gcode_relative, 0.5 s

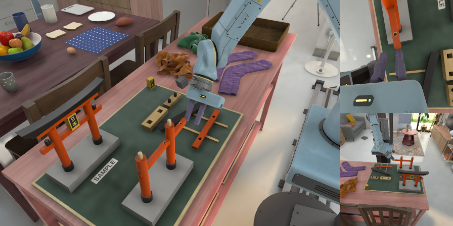R 481 261 163, 0 67 -74, 100 0 0, 21. Base. Camera 232 748 660, 41 -63 -66, -85 -52 -3

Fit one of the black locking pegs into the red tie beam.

G91 G1 X-0.8 Y30.0 Z-0.8
